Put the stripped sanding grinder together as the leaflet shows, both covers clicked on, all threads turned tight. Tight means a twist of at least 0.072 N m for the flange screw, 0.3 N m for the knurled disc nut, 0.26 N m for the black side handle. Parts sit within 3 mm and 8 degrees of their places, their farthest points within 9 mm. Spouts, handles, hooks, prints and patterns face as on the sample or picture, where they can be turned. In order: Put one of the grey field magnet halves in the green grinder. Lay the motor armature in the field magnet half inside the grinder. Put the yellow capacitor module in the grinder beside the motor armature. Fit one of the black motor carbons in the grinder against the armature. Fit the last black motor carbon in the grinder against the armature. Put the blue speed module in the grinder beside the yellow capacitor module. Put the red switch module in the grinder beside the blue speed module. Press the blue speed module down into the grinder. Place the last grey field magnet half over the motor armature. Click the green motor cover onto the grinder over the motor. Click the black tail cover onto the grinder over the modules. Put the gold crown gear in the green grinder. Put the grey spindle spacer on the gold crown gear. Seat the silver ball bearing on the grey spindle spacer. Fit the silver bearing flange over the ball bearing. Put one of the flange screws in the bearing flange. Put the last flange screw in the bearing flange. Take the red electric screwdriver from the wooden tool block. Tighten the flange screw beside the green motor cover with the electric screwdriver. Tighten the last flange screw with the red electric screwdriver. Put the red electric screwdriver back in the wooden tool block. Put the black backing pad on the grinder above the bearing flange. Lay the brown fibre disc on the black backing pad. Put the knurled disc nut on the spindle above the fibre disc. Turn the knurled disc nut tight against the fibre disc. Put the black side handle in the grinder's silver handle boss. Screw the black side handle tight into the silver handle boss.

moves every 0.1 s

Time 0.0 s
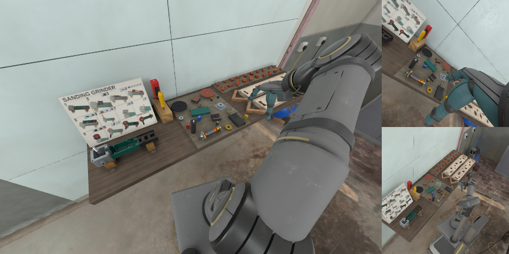C550 R557573331500600500473500596081t513490603i518589604m503590605e519553251

R500500501
R500497501
R500490501e500491500
R500480501e500482501
R500472501e501474501
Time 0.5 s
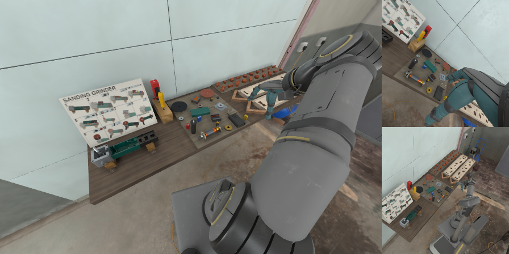C550 R557571331500600500473500596081t513490603i518589604m503590605e519552251

R501468501e501471501
R500468501e501470501
R501471501e500470500
R500480501e499474499
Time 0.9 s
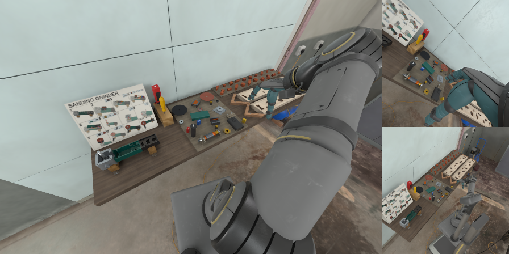C550 R556567331500600500473500596081t513490603i518589604m503590605e519548252

hold
hold
hold
hold
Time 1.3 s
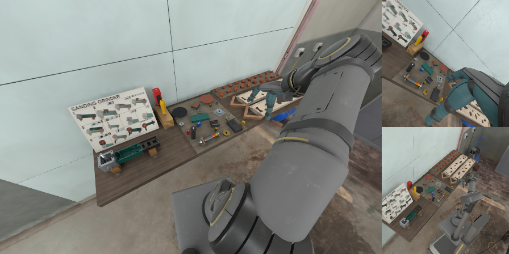C549 R556567332500600500472500596081t513490603i518589604m503590605e519546252

hold
B505499505
B517497516
B533495532
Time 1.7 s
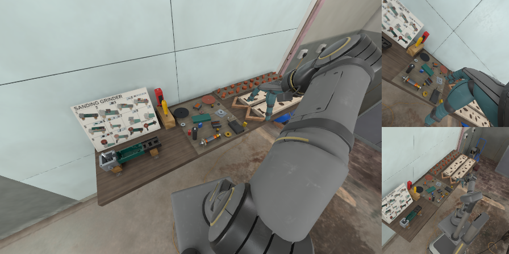C549 R555566335500600500471500596081t513490603i518589604m503590605e519546254

R500500506 B547494545
R500500505 B556494553
B557494554
B552494549
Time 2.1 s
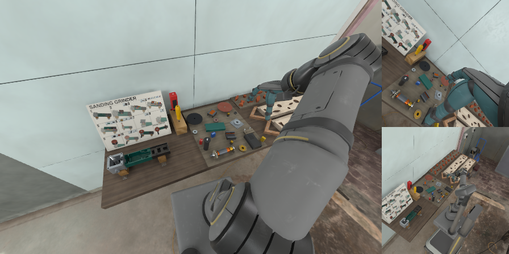C549 R556570336500600500470500595081t513490603i518589604m503590605e521550252

B540495539
B524496524
hold
hold
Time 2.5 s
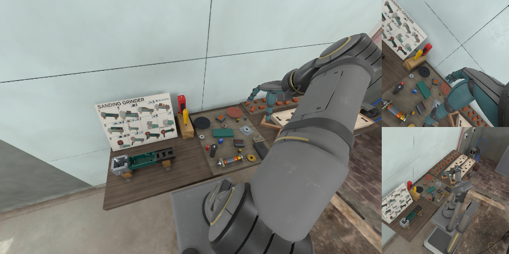C550 R559574331500600500473500596081t513490603i518589604m503590605e522553251

hold
hold
hold
hold
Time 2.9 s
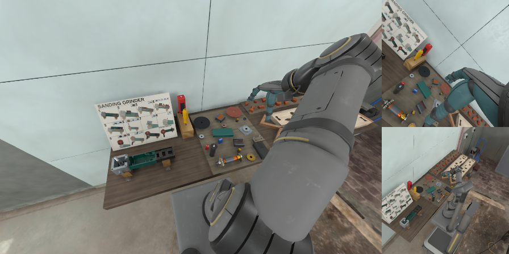C549 R556569333500600500474500596081t513490603i518589604m503590605e518549253

hold
R502506505500502500500t500502501i500498501m500498500
R505514509500504500500t500507501i500493501m500492500
R508531515500506500500t500511501i500489501m500488500
R511548520500507500500t500507500i500495500m500490500
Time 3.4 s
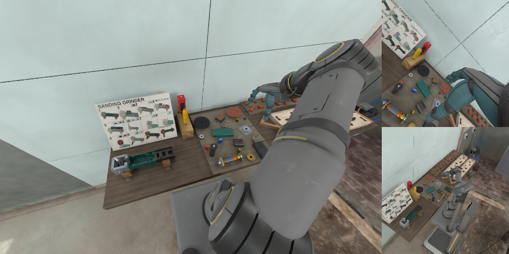C549 R557572335500600500477500597074t513496605i518582606m503583605e518549254

R512562524500507500500t500505500i500496500m500495500
R514569526500508500500t500504500i500498500
R514572527500508500500t500516501i500489501m500495500
R515573527500509500500t500503500i500499500m500499500
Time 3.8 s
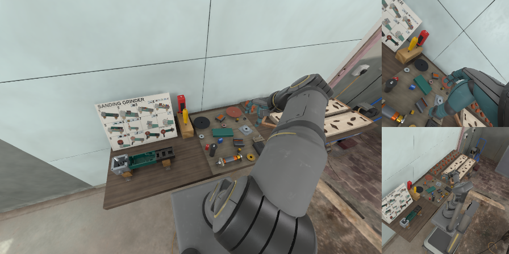C549 R561592343500600500484500599060t513504605i518576606m503577605e520548256

R515574527500509500500t500498500i500500499
R515574527500509500500i500503499
R515574527500509499500
R515573527500509499500i500501500
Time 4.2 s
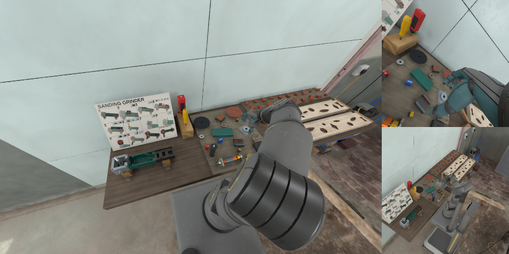C549 R566614351499600500493500600061t513503605i518576605m503577605e526545265

R515573526500509499500
R514573525500508499500
R512571521500508499500
R510567517500507499500
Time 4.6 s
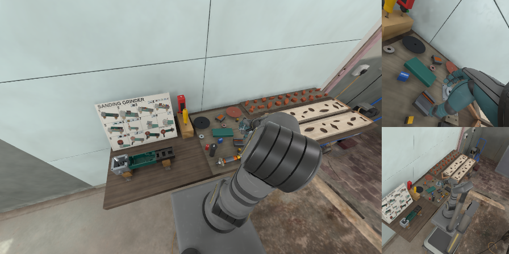C549 R570636358500600500501500600062t513502605i518577605m503577605e534545279

R508555511
R505542506500503500500
R503526503
R501513501500501500500
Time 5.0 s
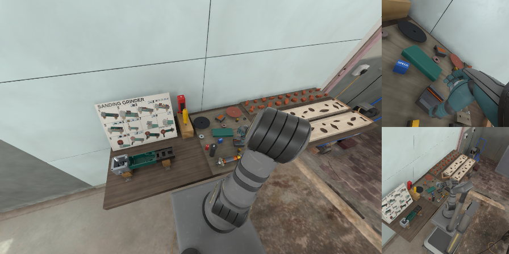C549 R572651361500600500506500600062t513502605i518577605m503577605e540548290

hold
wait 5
R500500501
hold
R500500502
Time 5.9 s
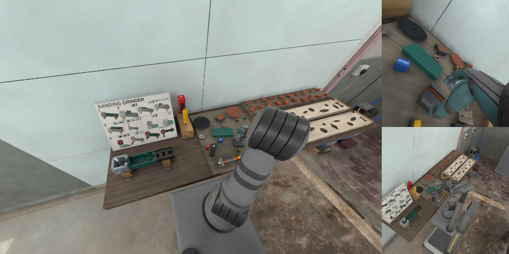C549 R572652361500600500506500600062t513502605i518577605m503577605e541549291

hold
hold
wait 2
R502502500500499500500
R503504499500498500500
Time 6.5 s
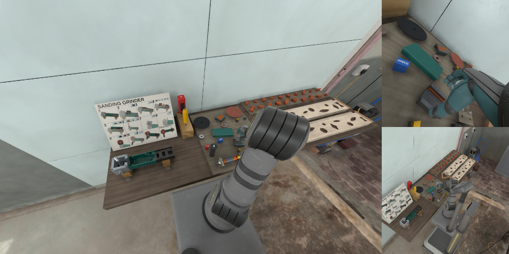C549 R572652361500600500506500600062t513502605i518577605m503577605e541549291

R503508499
R502511499500498500500e510504505
R501515500
R501516500
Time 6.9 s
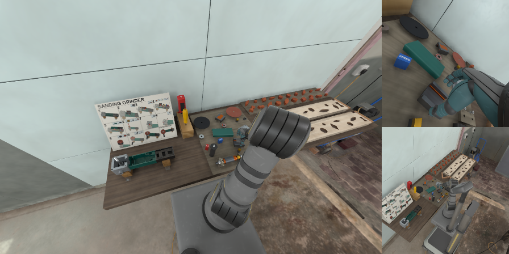C549 R573655361500600500504500600062t513502605i518577605m503577605e543550293

R501514501
R500510501
R500506501
hold
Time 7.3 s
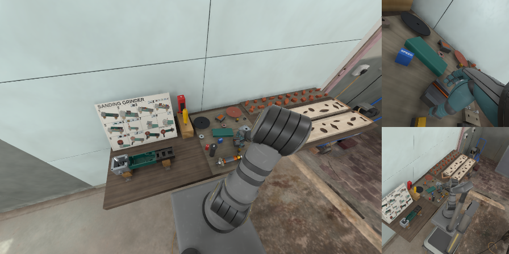C549 R573659361500600500504500600062t513502605i518577605m503577605e545551295

hold
Rt500501500i500496500m500497500
Rt500503500i500494500m500495500
Rm500495500
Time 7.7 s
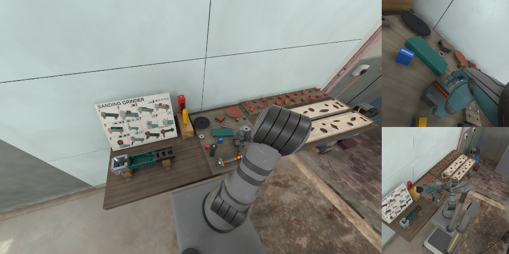C549 R573659361500600500504500600058t513503605i518573605m503574605e546551295

Rt500504500i500494500m500495500
Rt500503500i500495500m500495500
Rt500504500i500495500m500495500
Ri500495500m500495500
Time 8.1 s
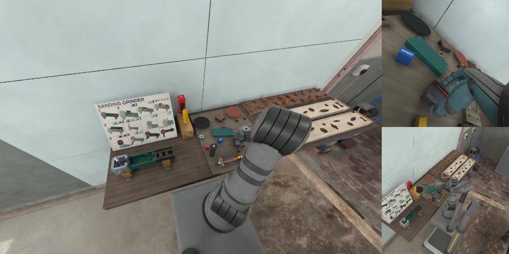C549 R573659361500600500504500600049t513507605i518568605m504568605e546551295

Rt500499500i500500501m500495500
Rt500503500i500498500m500499500
Rt500512499i500493499m500498499
Rt501521498i500488498m500495499
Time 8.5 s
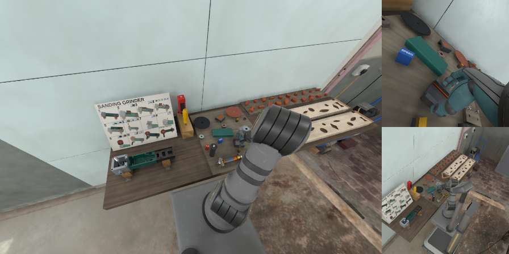C549 R573659361500600500504500600046t513507605i518566605m504567605e546551295

Rt501522497i500488498m500494498
Rt501522496i499486497m500492498
hold
hold
R499489502t502522497
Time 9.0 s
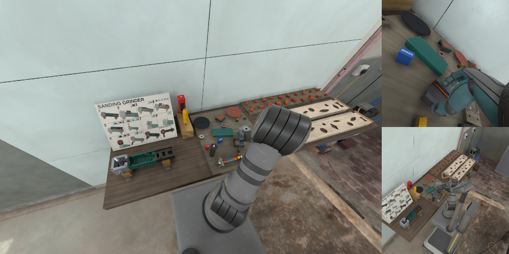C549 R573659361500600500504500600045t512508604i517565605m503566605e546551295

R497478505500499500500
R490463515501498500500
R481452524501497500500
R471446533501497501500
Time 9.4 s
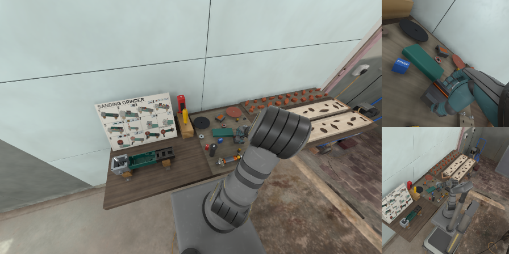C549 R570651364500600501502499600045t513508605i517565605m503566605e542549292

R463445537501497501500
R456447536501497501500
R450450533501497501500
R445453529501497501500
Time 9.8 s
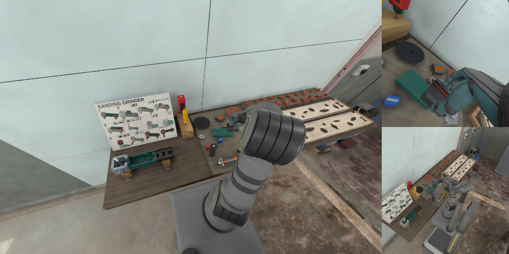C549 R558635375499600501498499600045t513508605i517565605m503566605e535547287

R440455525501497501500
R436458519
R434460515501497501500
R432462509
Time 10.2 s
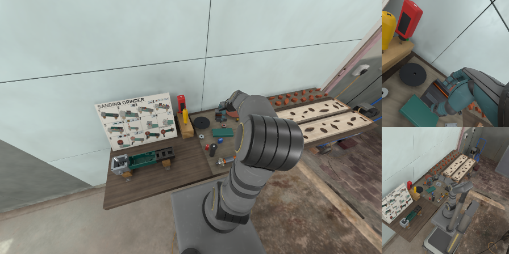C549 R540622382499600502495498600045t513508605i517565605m503566605e531546283

R430465505501497501500
R428469500500497501500
R426472496501497501500
R425476491500497501500
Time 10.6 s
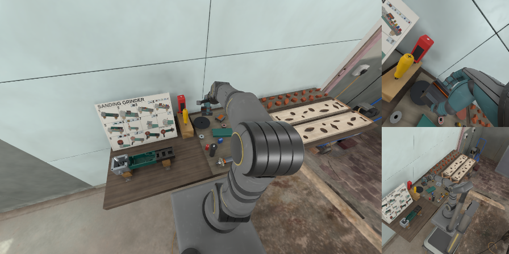C549 R518612383498600502492497600045t513508605i517565605m503566605e529545280

R425480488501497501500
R425486485500497501500
R425491483501497501500
R425497480501497501500t500522497i500486498
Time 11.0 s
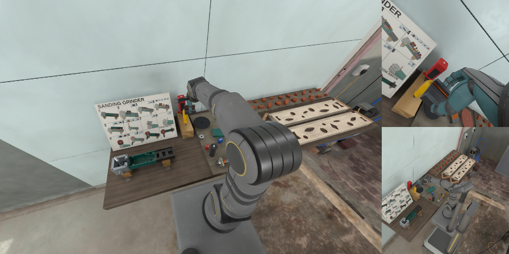C549 R496607379497600503489497599045t513508605i517565605m503566605e527545279

R426502477501497502500
R427507474501497502500
R429511472500497502500
R431515468500497501500
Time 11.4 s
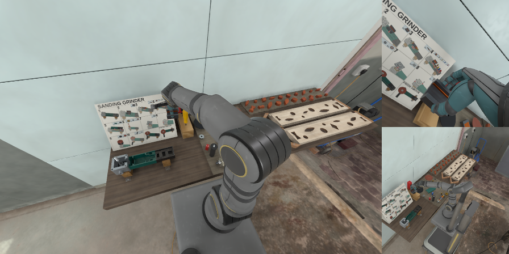C549 R473609372496600504486495599045t512508605i518565605m503566605e524546281

R434519465500497501500
R437521460501496501500
R441524456
R446526451501496502500
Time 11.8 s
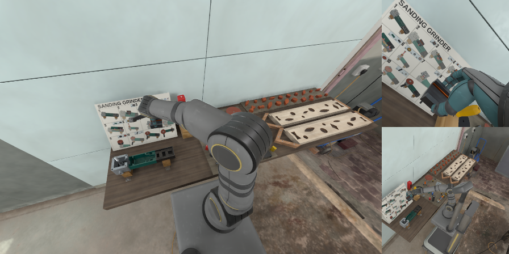C549 R453615360496600504482495598045t512508605i518565605m503566605e520547285

R452529447
R459531443500496502500
R466533441500496501500t502522497
R475533442500496501500
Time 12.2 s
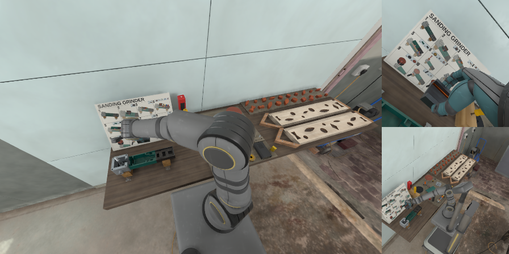C549 R439625344494600505479494598045t512508605i518565605m503566605e516548286

R483532446501496501500
R490529457
R496525470500497501500
R499517483
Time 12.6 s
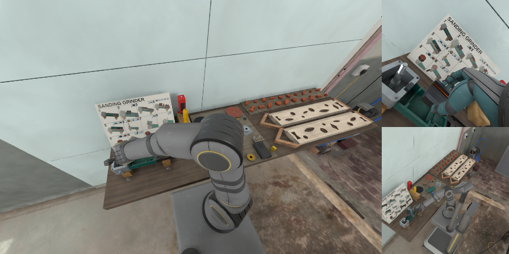C549 R434634329493600506475493597045t512508605i518565605m503566605e512549286

hold
hold
hold
hold
Rt503522497
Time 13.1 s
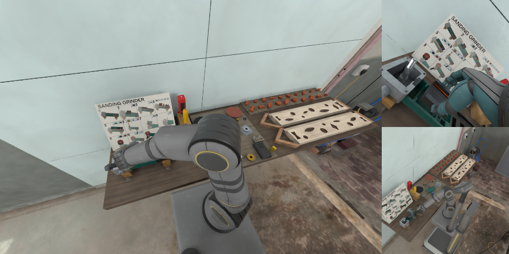C549 R434637327493600505474493596045t512508605i518565605m503566605e511549286

hold
hold
hold
hold
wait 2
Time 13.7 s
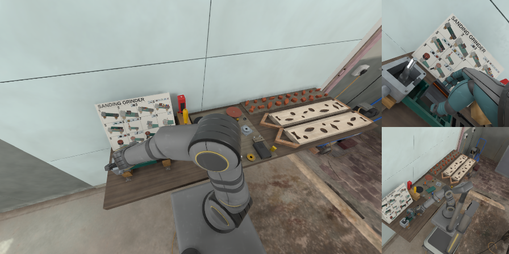C549 R434637327493600505474493596045t513508605i518565605m503566605e511549286

R501506500500499501500
R500512500500498502500
R500514500
R501511501
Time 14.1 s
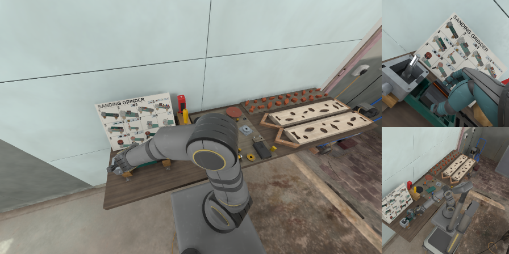C549 R434640327491599505473493596045t513508605i518565605m503566605e510549286

R503506500
R505502499
R504501499499500498500
R502502500498499497500
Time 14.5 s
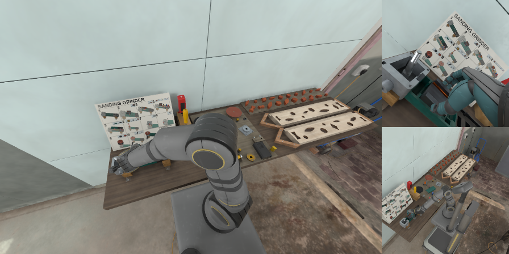C549 R435642327492600505472493596045t513509605i518566606m503566605e510549287

R500503501496500495500
R499505501496500494500
R498506502496500495500
R498508502497500496500
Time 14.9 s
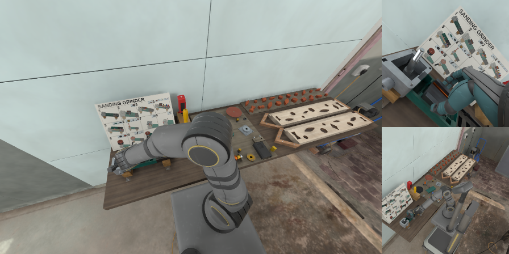C549 R434643327497600501472498596045t513509605i518566606m503566605e508551289

hold
R500504501
Rt500521496
hold
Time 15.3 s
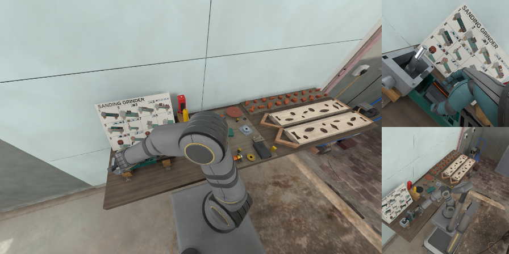C549 R434645327498600500472500596045t513509605i518566606m503566605e507552290

hold
hold
Rt500511499i500493499m500496499
Rt501500500i500499500m500499500
Rt500499500i500501500m500501500
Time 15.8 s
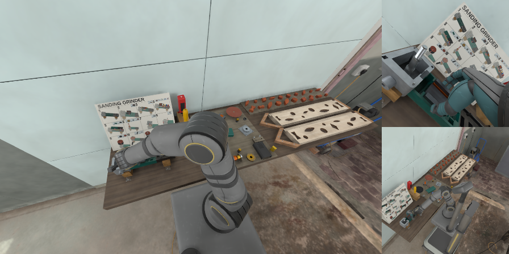C549 R434645327498600500472500596047t513507604i518566606m503567605e507552290

Rt500499500i500502500m500502500
Rt500499500i500502500m500503500
Rt500495500i500508500m500507500
Rt500497500
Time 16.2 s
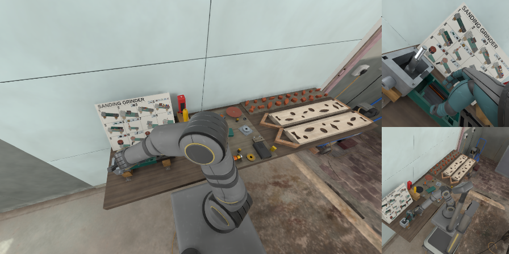C549 R434645327498600500472500596054t513504604i518571606m503571605e507552290

Rm500505500
hold
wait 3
R501492501500498500500t500506500i500497500m500495500
R502485502500496500500
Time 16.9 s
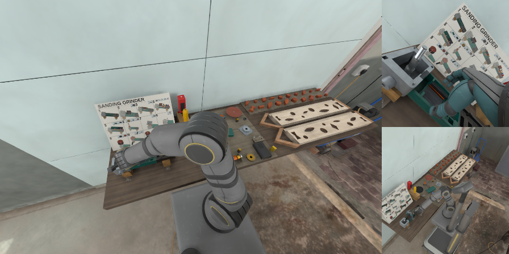C549 R434645327498600500472500596057t513505604i518574606m503574605e507552290

R504482505500489500500t500506500i500497500m500495500
R507484508500483500500t500504500i500497500m500496500
R510488513500477500500i500496500
R514491516500474500500
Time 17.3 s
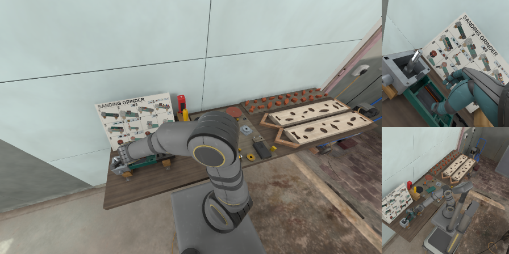C549 R435640329499600500458500591046t513511604i518570606m503568605e512549288

R518494519500472500500t500503500i500499500m500499500
R522496520500472500500t500510499i500496499m500496499
R525496520500472500500t499500500i500499500m500499500
R528496520501472500500t500498500
